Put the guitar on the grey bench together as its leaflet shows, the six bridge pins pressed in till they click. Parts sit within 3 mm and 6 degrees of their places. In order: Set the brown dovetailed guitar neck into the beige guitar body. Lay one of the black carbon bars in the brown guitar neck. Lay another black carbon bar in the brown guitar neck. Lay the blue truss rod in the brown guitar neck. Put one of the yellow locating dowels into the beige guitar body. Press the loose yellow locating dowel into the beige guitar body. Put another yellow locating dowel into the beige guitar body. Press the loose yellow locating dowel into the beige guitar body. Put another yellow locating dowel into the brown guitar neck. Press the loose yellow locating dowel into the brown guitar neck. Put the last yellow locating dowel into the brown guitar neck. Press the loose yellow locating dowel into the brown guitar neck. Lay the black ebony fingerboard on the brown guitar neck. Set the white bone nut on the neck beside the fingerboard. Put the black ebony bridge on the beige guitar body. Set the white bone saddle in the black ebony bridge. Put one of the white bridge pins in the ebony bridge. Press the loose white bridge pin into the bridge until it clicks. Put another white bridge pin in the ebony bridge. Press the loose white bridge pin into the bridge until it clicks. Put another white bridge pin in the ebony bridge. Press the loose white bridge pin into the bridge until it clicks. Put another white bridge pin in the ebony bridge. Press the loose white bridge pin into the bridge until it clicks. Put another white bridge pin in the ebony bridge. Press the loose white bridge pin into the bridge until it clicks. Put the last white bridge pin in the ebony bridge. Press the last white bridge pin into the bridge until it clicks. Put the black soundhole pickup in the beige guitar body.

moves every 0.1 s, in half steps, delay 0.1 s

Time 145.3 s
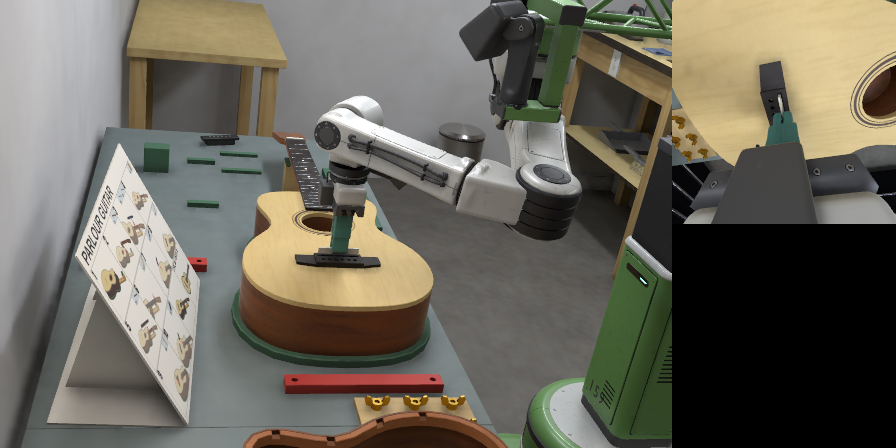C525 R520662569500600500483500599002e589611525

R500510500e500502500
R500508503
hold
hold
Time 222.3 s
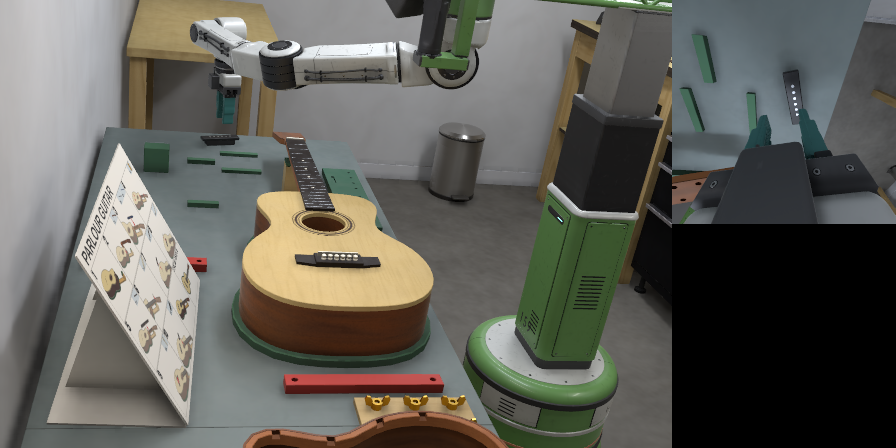C525 R444677778501600500457501591042e484616706

hold
R497498500
hold
hold
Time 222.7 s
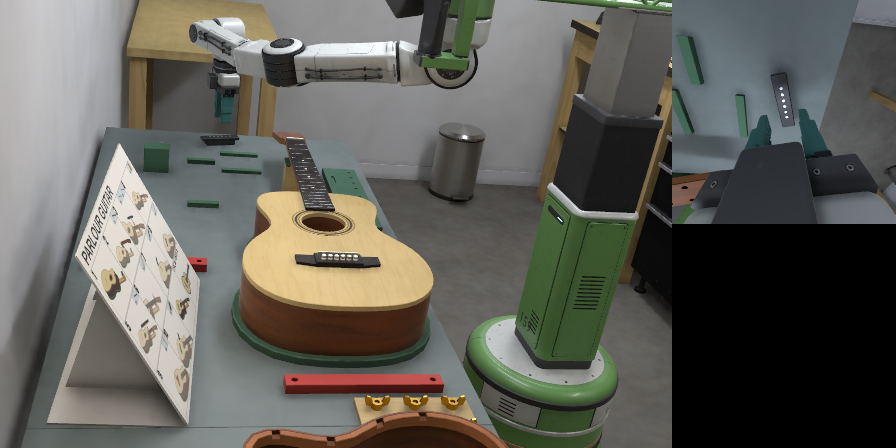C525 R444677779500600500458500591042e484616708

R499514498
R496528498
R494544499
R493550500
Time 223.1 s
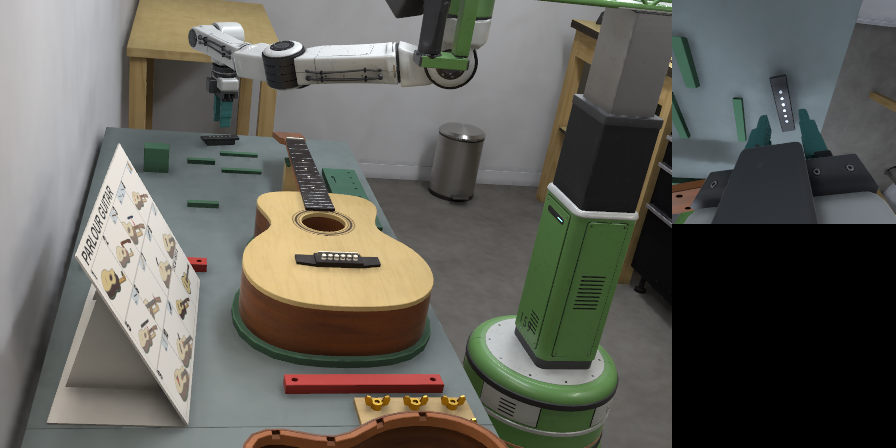C525 R443683779500600500458500591042e485619708

R496544501
R497532500
R498520501
R500512500
